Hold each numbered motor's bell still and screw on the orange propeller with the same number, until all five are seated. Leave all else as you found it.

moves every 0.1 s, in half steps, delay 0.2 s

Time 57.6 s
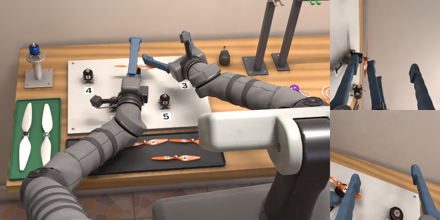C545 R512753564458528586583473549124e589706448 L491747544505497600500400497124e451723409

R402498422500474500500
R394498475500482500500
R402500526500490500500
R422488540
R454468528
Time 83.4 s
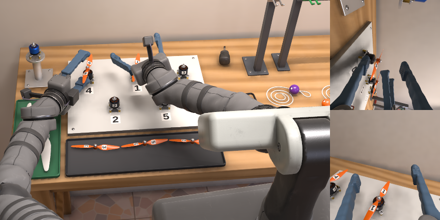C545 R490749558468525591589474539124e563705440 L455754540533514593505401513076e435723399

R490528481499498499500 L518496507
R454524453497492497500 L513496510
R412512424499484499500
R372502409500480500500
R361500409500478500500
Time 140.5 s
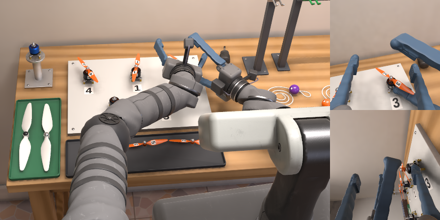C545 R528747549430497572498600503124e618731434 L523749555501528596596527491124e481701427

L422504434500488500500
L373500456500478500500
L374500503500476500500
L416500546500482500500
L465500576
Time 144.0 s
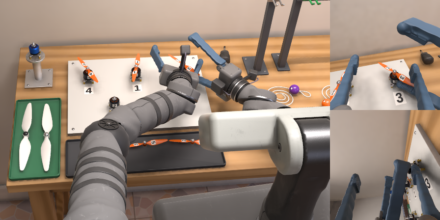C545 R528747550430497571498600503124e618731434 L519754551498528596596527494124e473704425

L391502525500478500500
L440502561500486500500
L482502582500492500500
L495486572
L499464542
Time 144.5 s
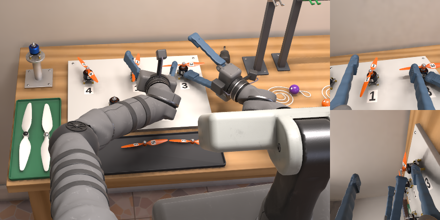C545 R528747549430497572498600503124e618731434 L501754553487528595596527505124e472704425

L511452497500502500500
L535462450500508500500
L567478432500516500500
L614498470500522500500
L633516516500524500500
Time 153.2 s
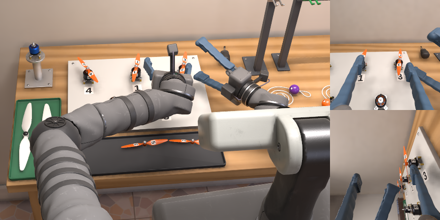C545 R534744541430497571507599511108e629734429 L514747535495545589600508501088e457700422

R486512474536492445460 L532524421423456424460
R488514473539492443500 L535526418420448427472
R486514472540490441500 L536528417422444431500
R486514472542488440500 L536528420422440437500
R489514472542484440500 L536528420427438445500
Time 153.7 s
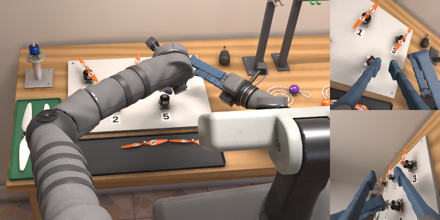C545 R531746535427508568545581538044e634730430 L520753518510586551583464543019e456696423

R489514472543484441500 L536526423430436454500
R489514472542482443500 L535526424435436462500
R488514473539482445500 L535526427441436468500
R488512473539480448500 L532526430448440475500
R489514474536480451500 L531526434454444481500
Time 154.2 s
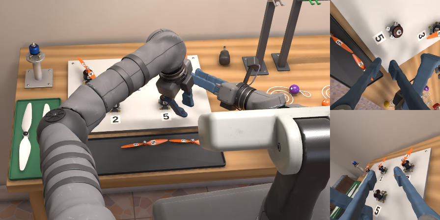C545 R529749530426518565564545561044e639722434 L526758503525595518546472584019e460696424

R489512474533480457500 L530528440462450487500e494508497
R489510477529482461500 L526530447468454490500
R493508482523486469500 L519526459477464494500
L513516476486478497500
R499504496 L506508489
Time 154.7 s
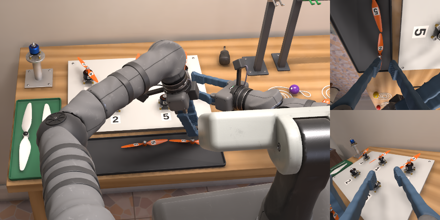C545 R526751525425527560563505577044e641709440 L533764490534594501505497600019e460699423

hold
hold
hold
L501516499
L500532497500498500500
L500538497
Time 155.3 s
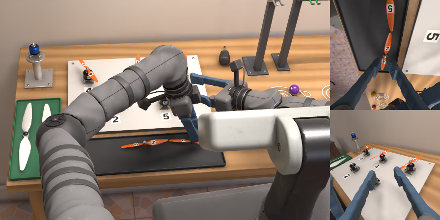C545 R526752524425528559562500578044e641708441 L534765489534594500501500600019e460700423

L501532499
L501520499
hold
hold
L500504500500500500490
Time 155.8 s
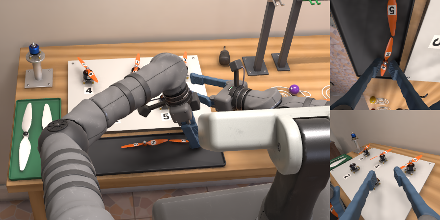C545 R526752524425528559562501578044e641708441 L534771488534594500500500600019e460703423

L500504500500500500490
L500504500500500500490
hold
L500502500500500500495
L500502500500500500495
L500500500500500500495
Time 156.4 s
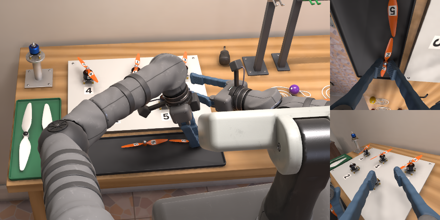C545 R526752524425528559562501578044e641708441 L534771488534594500500500600010e460703423

R489498500 L500486500
R477498500 L494466500500498500500
R465496498e476504510 L460438500500486500500
R458498497 L422418498500472500500
R449500494 L385404497499458499500
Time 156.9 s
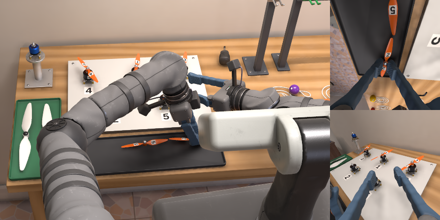C545 R523752524425528559562500578044e639708442 L532767488534594501498500600010e458700423

R442502492 L364400498499448499500
R435506491 L357402502499440499500
R428508486 L357410508499434499500
R415512479 L370426521497432500500
R404516471 L388446534497430500500
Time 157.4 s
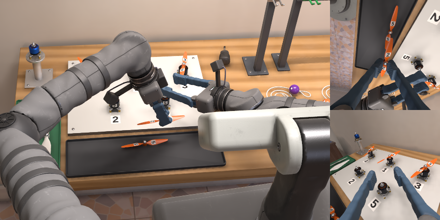C545 R511752523425528559562501578044e630709444 L506747489532594514462499592010e434689414

R393528462 L413474551499430501500e478462488
R387542456501500499500 L437500567500430500500
R389558460 L457522579501434501500
R399566470 L472538583501438501500
R421554491500500500500 L482544582501444501500
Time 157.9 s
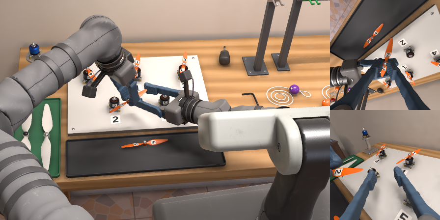C545 R492757516425528559562500579044e616714445 L489742498523594525425501567010e429682410

R446536505 L488544573503450500500
R470518510 L494530551503466500500
hold
hold
L500504503501498501500
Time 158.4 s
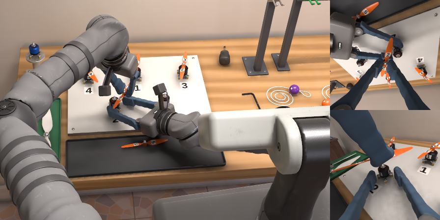C545 R478766515424528559562500579044e599722442 L486749512513594531407501536010e439684417

hold
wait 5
L501498499
hold
hold
hold
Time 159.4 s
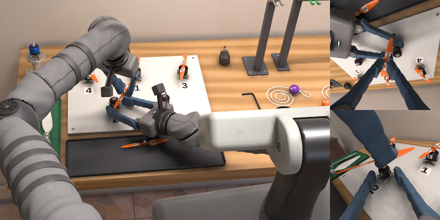C545 R478766515425528559562500579044e599722442 L486750512512594532407500536010e439684417

R500500503 L481510515
L464522529
R500500503 L457532533
L461536529
L474528519
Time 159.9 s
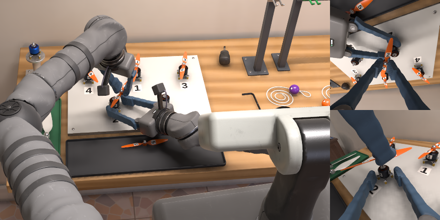C545 R478766515425528559562500579044e599722442 L483752515513594532407500536010e440685418

L486520511
hold
hold
hold
R500500500500500500460 L500504500
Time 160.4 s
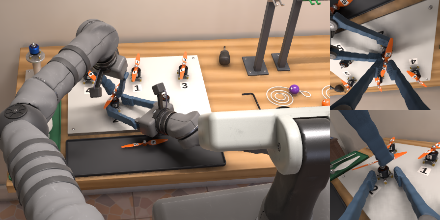C545 R478766515425528559562500579044e599722442 L478756518512594532407500536010e443688419

R501500499500500500460 L500506500
R500500497500500500460 L500506500
hold
L500504500
R501500501500500500464 L500506500
L499510499
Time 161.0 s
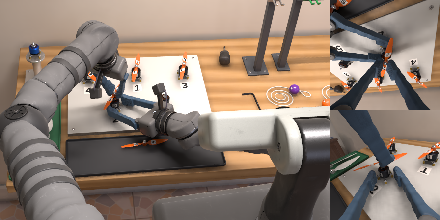C545 R478766515425528559562500579035e599722442 L478757518512594532407500536010e443689419

R500500503 L499510499
hold
L501506499500506500500
R497500506 L504504499500534500500
R493500507 L506504497500570500500
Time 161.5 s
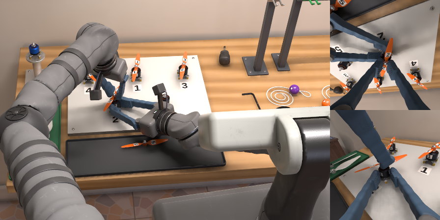C545 R478766515424528559562500579024e599722442 L478759518512594532407500536010e443690419

L506502494500602500500
L506502494500614500500
L504502496500588500500
R494500508 L503504497
hold
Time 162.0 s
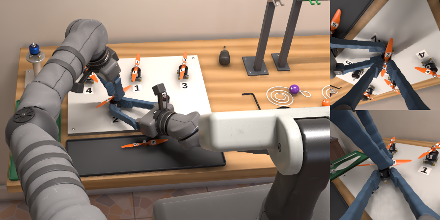C545 R478766515424528559562500579024e599722442 L479759518526594522434501575010e449692421

hold
hold
R493500507
hold
L500502500500500500510
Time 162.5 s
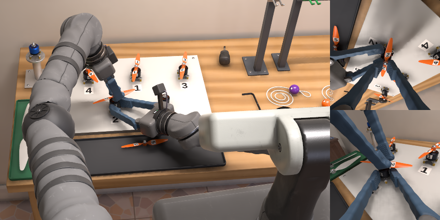C545 R478766515424528559562500579024e599722442 L480759517530594516451500587010e454692423

L500502500500500500508
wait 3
L499502501
L499490501
L499472501
L499464501
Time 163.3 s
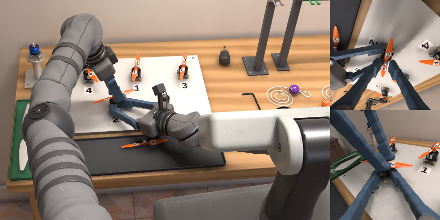C545 R478766515424528559562500579024e599722441 L480759517530594516451500587018e454692423

L499474501
hold
hold
hold
L500500500
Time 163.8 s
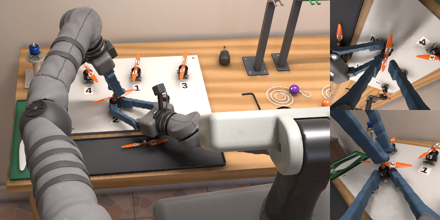C545 R478766515424528559562500579024e599722441 L480754517530594516451500587018e453690423

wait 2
L473502524500474500482
L453506546500448500500
L458518552500428500500e515492507
L488534542500422500500e500502500
L527532527501418501500
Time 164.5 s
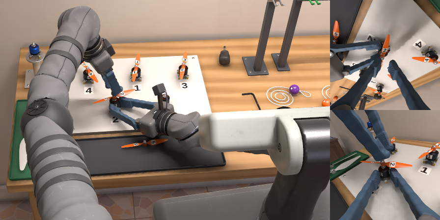C545 R478766515424528559562500579024e599722441 L477754520528594520442500581013e454689424

L555524511501422501500
L571510473503444500500
L563504433501470499500
L520500405
L472500402
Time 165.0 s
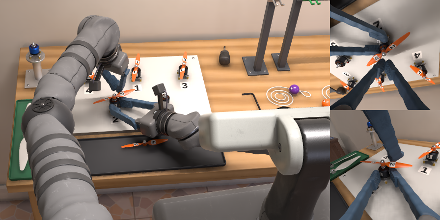C545 R478766515424528559562500579024e599722441 L481759524513594531408499540000e453689423

L423502441
L400504492
L420504553
L459504590
L521506591
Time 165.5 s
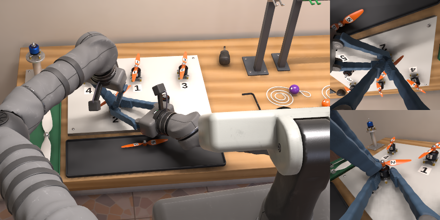C545 R478766515424528559562500579024e599722441 L474759512512594533407500536000e435689414

L568506565e610494555
R494500508 L590504510
L587500457
R493500507 L539498417
L486500402
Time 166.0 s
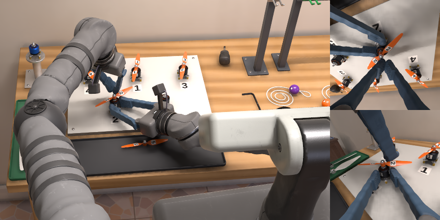C545 R478766515424528559562500579024e599722441 L479759524513594531407501536000e451689423

L433502431
L403504478
L413504540
L447504583
L509506592
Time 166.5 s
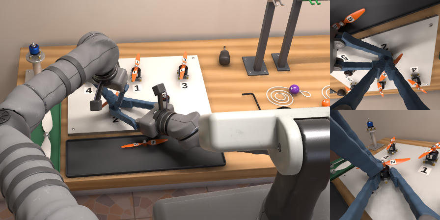C545 R478766515424528559562500579024e599722441 L477759510512594533407499536000e434688414

L560506576
R494500508 L589504522e560494530
L591502470e493488498
L553500423
R491500508 L500500402
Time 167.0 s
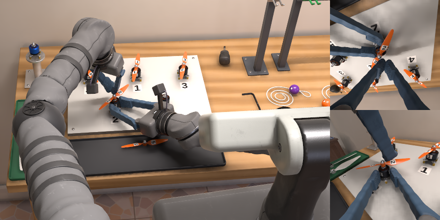C545 R478766515424528559562500579024e599722441 L478759524513594531407501536000e451689423

L442502423
L407504465
L409504527
L437506576
L496506593
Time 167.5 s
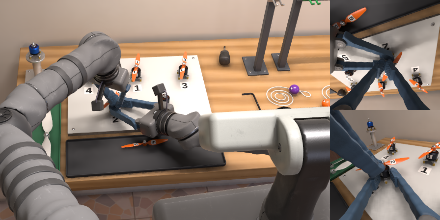C545 R478766515424528559562500579024e599722441 L478759510512594533407499536000e435688414

R494500508 L547506583
L584504535
L592502483e510490507
L562500431
R491500508 L513500404
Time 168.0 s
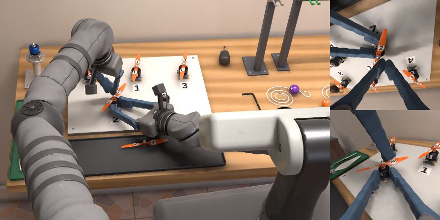C545 R478766515424528559561500579024e599722441 L479760524513594531407501536000e451689422

L454502416
L413504451
L405504514
L426504567
L483504592
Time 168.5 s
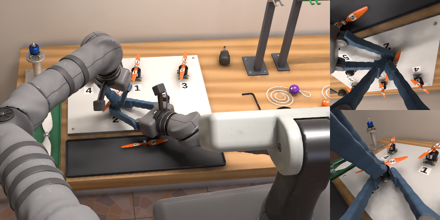C545 R478766515424528559562500579024e599722441 L479759510512594533407499536000e435688414

R494500508 L536506588
L579504546
L596504496e528492514
L571500441
R491500508 L527498407
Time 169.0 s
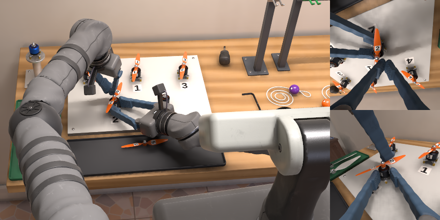C545 R478766515424528559562500579024e599722441 L476760524513594531407501536000e450689422

L463500410
L420504441
L405504500
L416504554
L457506579
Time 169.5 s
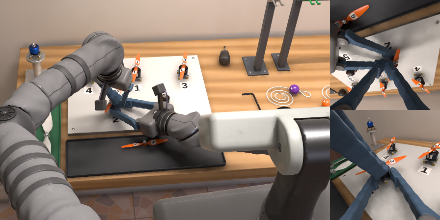C545 R478766515424528559562500579024e599722441 L478760510512594533407499536000e434688414

L495508581
R494500508 L522508563
L532510544
L534506526
L528502514
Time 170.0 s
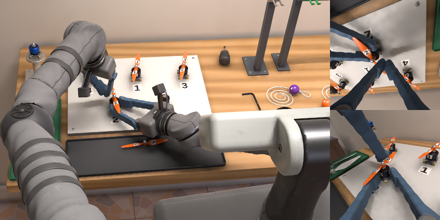C545 R478766515424528559562500579024e599722441 L472760523513594531407501536000e450690422

R491500508 L520502509
hold
hold
hold
R496500504500500500520 L498480510501500499519
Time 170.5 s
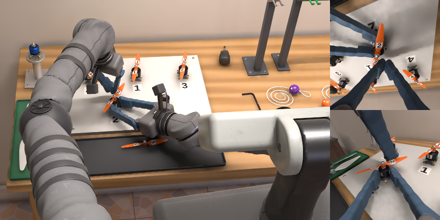C545 R478766515425528559562500579024e599722441 L476761526512594532407500536000e453690423

R499500504 L491464514
R500500503 L493454504501506499500
L496460487500514500500e473476493
L509470469500522500500
L520478458500528500500
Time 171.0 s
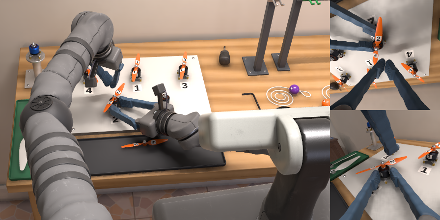C545 R479766515425528560562500578031e599723441 L475756527513594532407500537008e453688424

L526486449500532500500
L529492447499534499500
R504500499 L529496444499536499500
R510500493 L529500441499536499500
R527498479 L532502438499538499500
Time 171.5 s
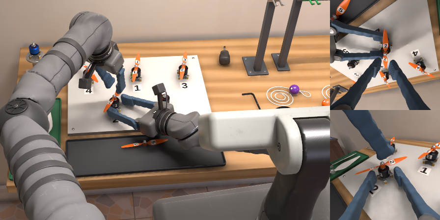C545 R478766515425528559562500579044e599722441 L479752518519594529417500556019e443686420

R549496464 L533506440497540500500
R588490453 L533508440499540501500
R625482451 L536512440500540500500
R649476461 L538518441499540499500e480510486
R652474475 L542524443499540499500
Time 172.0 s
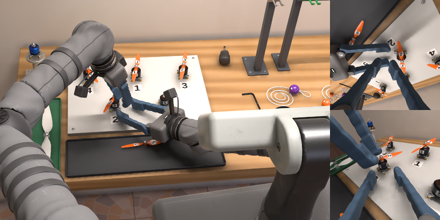C545 R491765508425528560562500578044e615722441 L486753504526594522437499578019e434689414

R634482506 L542532445499538499500
R606494534 L543536447499536499500
R559510560 L543538450500534500500
R517524572 L543538452500532500500
R488526565 L540536458500528500500
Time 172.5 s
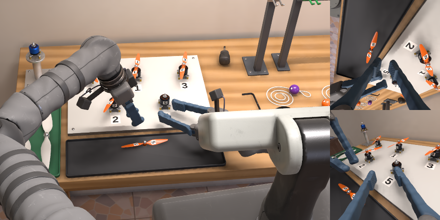C545 R516762510425528560562500578044e637718437 L495759493531594514460500592019e432692412

R475520546 L534534464499524499500
R478512527 L524524476499518499500
L513512487
hold
hold
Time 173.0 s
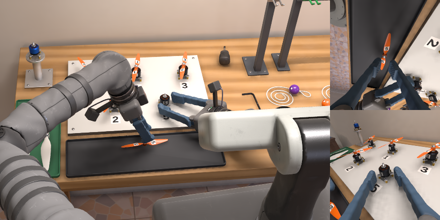C545 R513766519424528559562500579044e630721438 L501765486533594509475500597019e433696411

hold
hold
L501518499499498501500
L501532499
L501538499
L500532500
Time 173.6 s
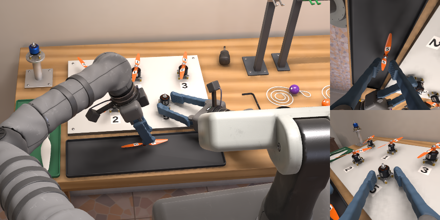C545 R513766519425528559562500579044e629721438 L502766486533594508475500597019e434697411

hold
hold
hold
L500504500500500500481
hold
hold
